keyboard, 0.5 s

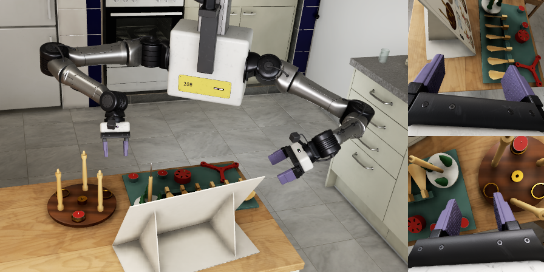R -218 924 1457, 11 86 -50, -97 -1 -23, 54. L 317 889 1377, -83 55 -12, -17 -4 98, 94. Base. Camera 1101, 4 50 87, 100 -9 0

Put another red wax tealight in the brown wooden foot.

R> d43 f61 w81 q5
